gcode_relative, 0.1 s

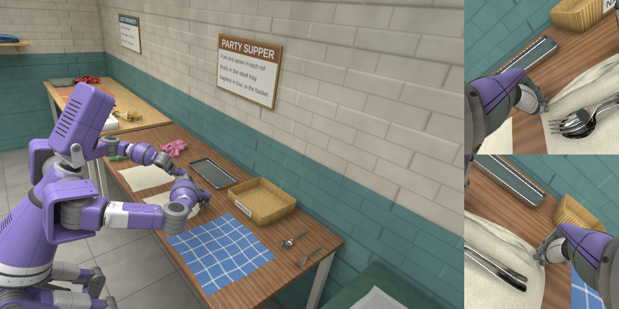R 631 -87 13, 0 0 -100, 100 0 0, 0, tips 15 52 122, 25 46 124, 5 39 121, -10 43 56. L 634 119 16, 0 -1 -100, -100 0 0, 0, tips 15 -37 126, 23 -48 125, 8 -48 126, -10 -43 56. Base. Camera -7 -1060 937, 57 68 -46, 79 -61 7

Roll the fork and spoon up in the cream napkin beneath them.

T1 G91 G1 X0.2 Y-0.3 Z-0.2 A0.0 B0.0 C0.0 S0.1
T2 G91 G1 X0.0 Y0.0 Z0.0 A0.0 B0.0 C0.0 S0.6
